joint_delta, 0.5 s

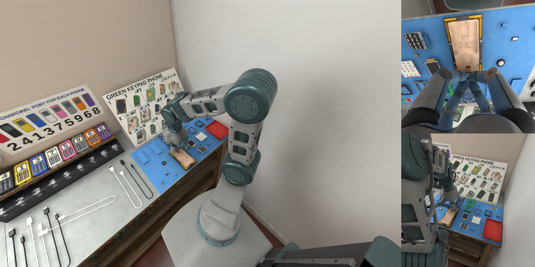R joints 62 -87 0 130 4 41 -27, 438 -28 61, 17 2 -98, 65 75 13, 11, tips 0 -15 158, 15 0 157, 0 15 158, -15 0 157. Torso joints 479. Base. Camera 4 119 666, 54 -37 -76, -57 -82 0

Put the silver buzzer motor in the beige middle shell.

R495421428568457457479501t500500500i500500501m500500500r500500500 B500500500
